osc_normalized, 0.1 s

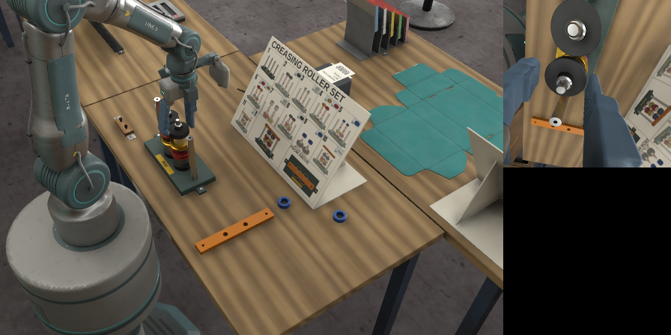R 383 31 164, -1 0 -100, 98 -20 -1, 61. Base. Camera -264 -873 1111, 49 50 -71, 71 -70 0

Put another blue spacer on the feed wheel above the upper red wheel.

[0.008, -0.038, 0.101, 0.005, -0.005, 0.049, -0.03, 0.000, 0.000, 0.000]
